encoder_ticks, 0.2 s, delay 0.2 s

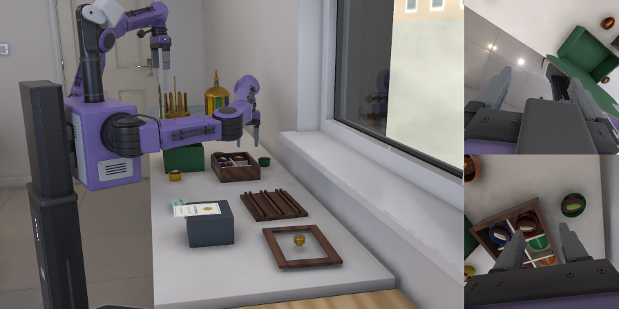R joints 92 20 102 70 42 128 -53, 584 -82 95, 0 1 -100, 85 -53 0, 55. L joints 169 -14 -32 78 60 -124 16, 441 333 370, 0 0 -100, 0 -100 0, 94. Torso joints 603. Base. Camera -405 -1520 509, 52 81 -25, 84 -54 -2
3092,2271,3209,2844,2522,3504,1442,55,3976,1893,1689,2933,2736,638,2232,94,603,0,0,2048

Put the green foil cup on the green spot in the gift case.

3123,2245,3164,2765,2572,3468,1174,55,3976,1893,1689,2933,2736,638,2232,94,603,0,0,2048
